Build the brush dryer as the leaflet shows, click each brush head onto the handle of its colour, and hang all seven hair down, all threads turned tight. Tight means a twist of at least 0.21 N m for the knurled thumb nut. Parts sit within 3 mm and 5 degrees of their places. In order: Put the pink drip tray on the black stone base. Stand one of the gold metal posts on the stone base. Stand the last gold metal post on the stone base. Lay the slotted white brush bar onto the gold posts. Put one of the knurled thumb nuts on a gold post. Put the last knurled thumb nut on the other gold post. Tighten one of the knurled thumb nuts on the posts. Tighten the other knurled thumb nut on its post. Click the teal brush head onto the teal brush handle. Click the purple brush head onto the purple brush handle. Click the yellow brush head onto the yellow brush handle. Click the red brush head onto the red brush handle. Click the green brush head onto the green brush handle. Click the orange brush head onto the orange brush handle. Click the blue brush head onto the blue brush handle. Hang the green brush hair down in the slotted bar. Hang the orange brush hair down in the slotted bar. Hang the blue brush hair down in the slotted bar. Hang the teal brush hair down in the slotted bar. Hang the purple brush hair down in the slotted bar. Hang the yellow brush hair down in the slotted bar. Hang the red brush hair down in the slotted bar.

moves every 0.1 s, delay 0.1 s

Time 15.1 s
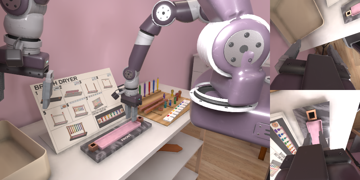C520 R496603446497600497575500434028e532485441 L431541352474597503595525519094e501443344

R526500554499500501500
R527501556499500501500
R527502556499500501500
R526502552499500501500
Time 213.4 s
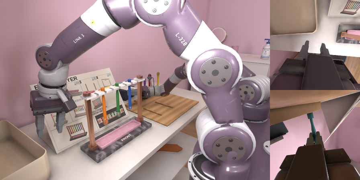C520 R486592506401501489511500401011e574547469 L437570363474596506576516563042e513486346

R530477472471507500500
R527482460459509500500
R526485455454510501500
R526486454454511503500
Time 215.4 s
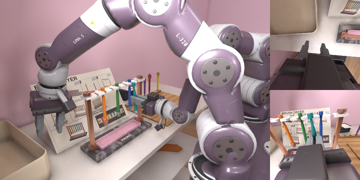C520 R494569425424500565565499576011e568508396 L436570363474596507576516563042e513486346

R495499506
hold
R501499501
hold
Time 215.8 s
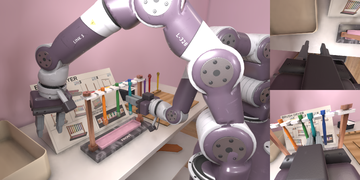C520 R491569427424500565565501576011e567509397 L437570363474596507576516563042e513486346

hold
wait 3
R502499501
hold
hold
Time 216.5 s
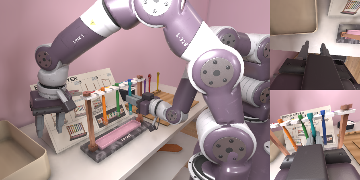C520 R491569427424500565565501576011e567509397 L437570363474596507576516563042e513486346

hold
R496499504
R491499508499500501500
R489499510
R490499510
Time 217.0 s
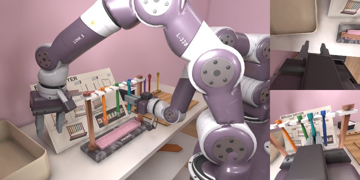C520 R489569429425500566566502575011e565509398 L437570363474596507576516563042e513486346

R492499509
R492500509500500500500
R496502505
R500503502
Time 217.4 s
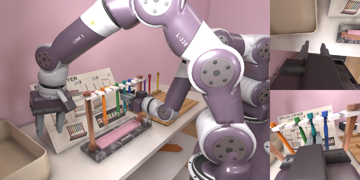C520 R484569433425500566566502575011e563510400 L437570363474596507576516563042e513486346

R501502500
hold
hold
hold
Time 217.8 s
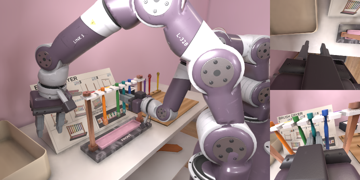C520 R484570434425499566566502575011e562511401 L437570363474596507576516563042e513486346

R502501500500500499515
hold
hold
hold
R505498497
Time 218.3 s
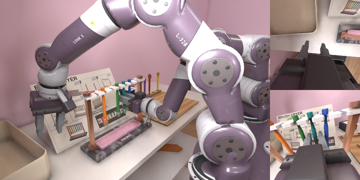C520 R484570434425500566566502575026e562511401 L436570363474596507576516563042e513486346

R512499491
R522499489497501504500
R532500492492503509500
R538503508483505517500
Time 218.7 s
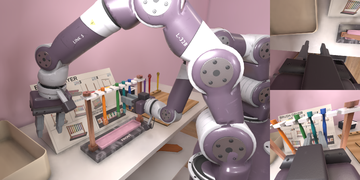C520 R489570430425500566566504575026e565510398 L436570363474596507576516563042e513486346

R539507532474509528500
R538510549468511535500
R538511554467511538500
R538512555468512540500
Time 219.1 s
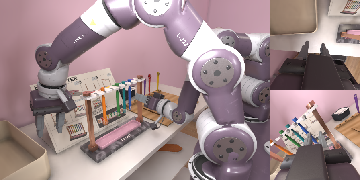C520 R504573441433499574562553558026e569511402 L437570363474596507576516563042e513486346

R535512553470512541500
R527513555472512542500
R515515559473512543500
R505516561475512544500
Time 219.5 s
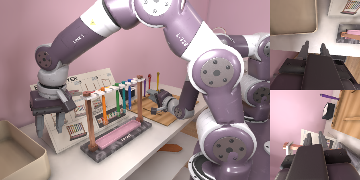C520 R518579465447499585521597514026e572515413 L437570363474596507576516563042e513486346

R500516562477512546500
R498517561480511547500
R498517562481511547500
R499517560483511546500
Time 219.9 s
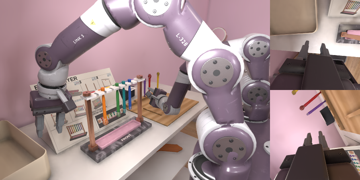C520 R517586492462499593455588483026e568526426 L436570363474596507576516563042e513486346

R499516554487510543500
R498515547490509538500
R498514542492507534500
R499511533494506528500
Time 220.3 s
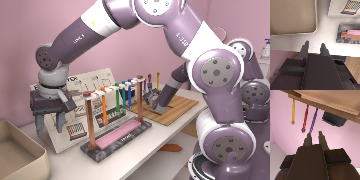C520 R516593516478499597410539480026e564539438 L437570363474596507576517563042e513486346

R500509525495505522500
R501506518497503516500
R501504512498502510500
R501502507498501506500
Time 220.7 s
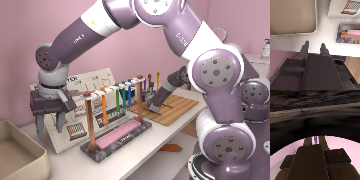C520 R515597528485500599401505485026e562547444 L437570363474596507576516563042e513486346

R501500503
R501499501
hold
hold
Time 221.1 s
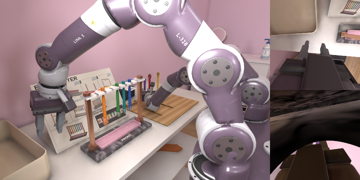C520 R515598530486501599401500486026e562548445 L437570363474596507576516563042e513486346

R500498506
R499498513501500501500
R499498515
R499498512
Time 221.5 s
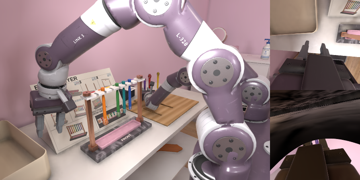C520 R514597535486500599401499486026e562550447 L437570363474596507576516563042e513486346

R500498509
R500498507
R501499504
R501499501
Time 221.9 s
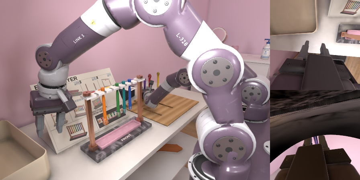C520 R514597538486500599401499486026e562551449 L437570363474596507576516563042e513486346

hold
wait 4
R500499499
hold
hold
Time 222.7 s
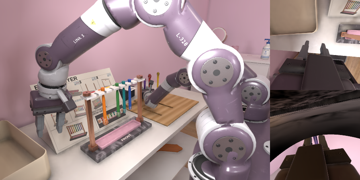C520 R514597538486500599401499486026e562551449 L437570363474596507576516563042e513486346

hold
R501499500500500501474
hold
hold
hold
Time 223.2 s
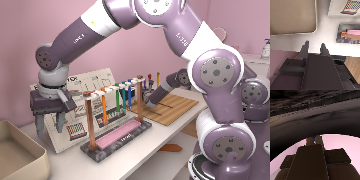C520 R514597538486500599401498486011e562551448 L437570363474596507576516563042e513486346

R501497500
R501493500
R501487499
R501483499
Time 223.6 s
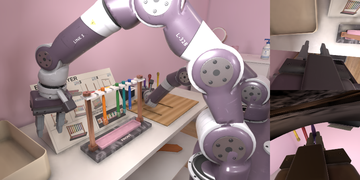C520 R514595538486500599401499486011e562550448 L437570363474596507576516563042e513486346

R502478490501499496500
R504474473502498488500
R507474457505497476500
R509479449508495461500
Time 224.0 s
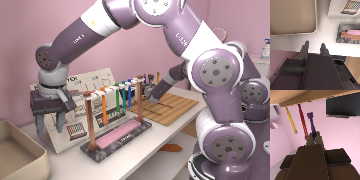C520 R515585527482499598403517482011e565537442 L437570363474596506576516563042e513486346

R509483445511494452500
R509486445512493450500
R509487445514493450500
R509487444516493450500
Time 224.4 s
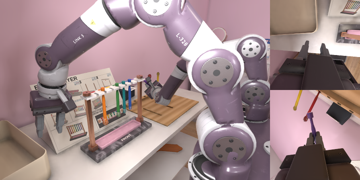C520 R518579506472499596435574482011e569526433 L437570363474596507576516563042e513486346

R508488444517493450500
R509489445518493451500
R509489445520493453500
R508490444522493453500
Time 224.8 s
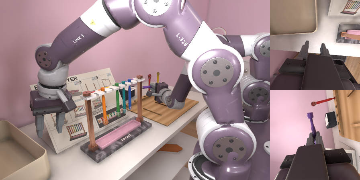C520 R522575481460499592504600502011e574515421 L437570363474596507576516563042e513486346

R503490446524493453500
R494491448525493454500
R484492451525493455500
R475493454525493457500
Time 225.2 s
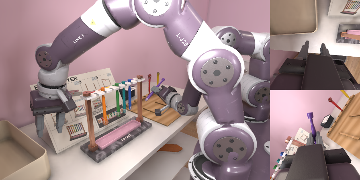C520 R521571457450499586563568538011e575508409 L437570363474596507576516563042e513486346

R470495459525493461500
R470496465523493466500
R475498478517495476500
R482499494508497488500
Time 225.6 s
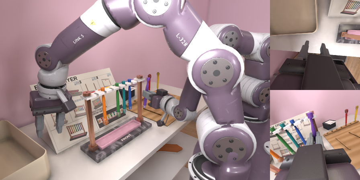C520 R509569441441499581581509559011e570507400 L436570363474596507576516563042e513486346

R489499504502499496500
R496499504
hold
R501499500
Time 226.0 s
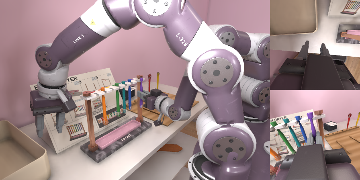C520 R504569441440499580580502560011e568507400 L437570363474596507576516563042e513486346

hold
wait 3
R497500505
R491500509
R489500511
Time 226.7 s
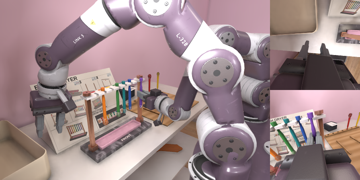C520 R503569442440499580580502560011e567508400 L437570363474596507576516563042e513486346

R491500510
R492499509
R492499509
R495502505
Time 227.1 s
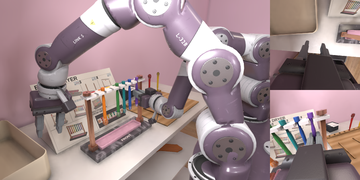C520 R498569446440499580580501560011e565509403 L436570363474596507576516563042e513486346

R500504501
hold
hold
hold
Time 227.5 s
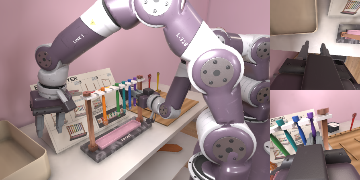C520 R497570448440499580580502560011e563510404 L437570363474596507576516563042e513486346

R501501501500500500510
R501501501500500500509
hold
hold
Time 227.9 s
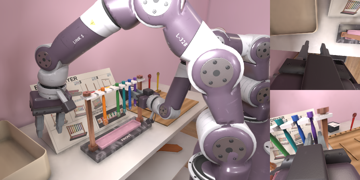C520 R497570448440499580580502560021e563511404 L436570363474596507576516563042e513486346

R503499498
R507499492
R513499486501500499500
R523500487505499494500
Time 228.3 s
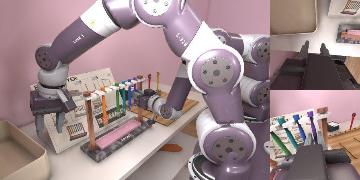C520 R498571445440499580580501560020e564510403 L436570363474596507576516563042e513486346

R530501496510499488500
R533504519517498479500
R532507542523497471500
R531509554526497468500
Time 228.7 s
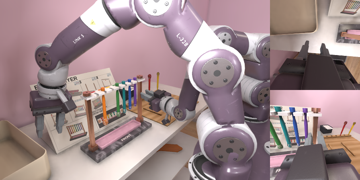C520 R511572449437498578574470560020e567508403 L437570363474596507576516563042e513486346

R529510555527497467500
R525510556527497467500
R522510558528497468500
R519511558528496469500
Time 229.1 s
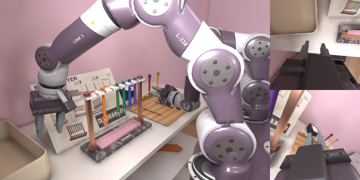C520 R521577473433499574544419539020e569509424 L436570363474596507576516563042e513486346

R518511560529496469500
R517511560530496470500
R517512559530496470500
R517512559531496471500
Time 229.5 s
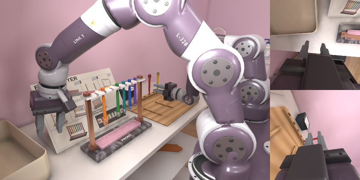C520 R528582500428499569499400498020e577514447 L437570363474596507576516563042e513486346

R517512559531496472500
R517513560531497472500
R517513560532497472500
R516513556531497473500
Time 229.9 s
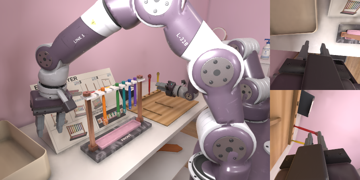C520 R535588525423499564461421453020e588523464 L437569363474596507576516563042e513486346

R515512551528497476500
R514511546526497479500
R512510541523498482500
R510509536521498484500
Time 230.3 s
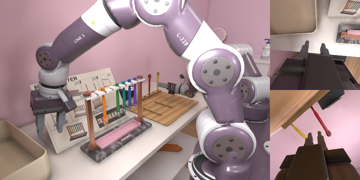C520 R541593547420499560445464425020e596535475 L437569363474596507576517563042e513486346

R509508532518499485500
R507506524514499489500
R505503516510499493500
R503501510506500495500
